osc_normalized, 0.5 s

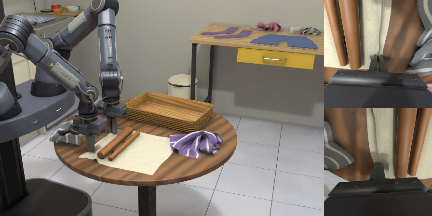R 448 -84 13, 0 0 -100, 100 7 0, 0. L 438 78 13, 0 0 -100, -100 -6 0, 6. Camera 1275 -1134 731, -42 82 -39, 89 45 0

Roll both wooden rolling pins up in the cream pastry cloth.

[-0.003, -0.001, 0.000, 0.002, 0.004, 0.000, 0.93, 0.000, -0.002, 0.000, -0.003, -0.005, 0.003, 0.99]
